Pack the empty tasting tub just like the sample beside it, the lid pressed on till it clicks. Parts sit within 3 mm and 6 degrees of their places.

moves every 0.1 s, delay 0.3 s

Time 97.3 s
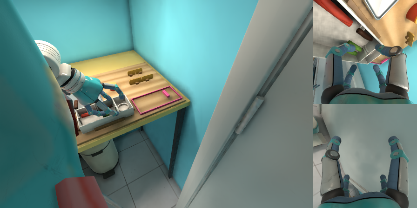C543 R578638178547567557586479454126t500427623i572500623m500572623r428500623e513542142 L462581336545586525451500587066t500540623i537500623m500460623r460500623e377510292 E552543

L503500500
Li504500500
L502499501i505500500
L501497500
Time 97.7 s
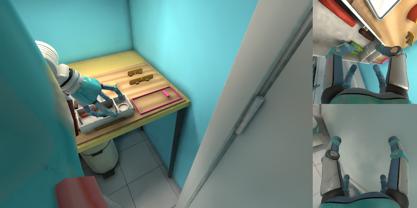C543 R578638178547567557586479454126t500427623i572500623m500572623r428500623e513542142 L461581335545586525451500587066t500540623i538500623m500460623r460500623e377510291 E552543

L501494500
L500492500i502500501
L500491500i498500500
L500493500i497500500
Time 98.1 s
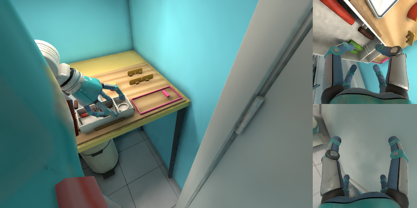C543 R578638178547567557586479454126t500427623i572500623m500572623r428500623e513542142 L462580335545586525451500587066t500540623i542500623m500460623r460500623e377510292 E552543

hold
hold
hold
hold
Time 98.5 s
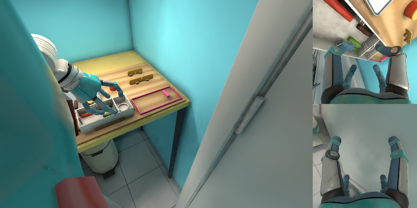C543 R578638178547567557586479454126t500427623i572500623m500572623r428500623e513542142 L462578335545585525451500587066t500540623i541500623m500460623r460500623e376509292 E552543

L500496500e500501497
L500493500t500496500i496500500m500504500r504500500
L500493500498498500500t500488500i488500500m500512500r512500500
L499495500495497501500t500488500i488500500m500512500r512500500
L499496500492495502500t500488500i487500500m500512500r512500500
L499496501490493503500t500488500i487500500m500512500r513500500
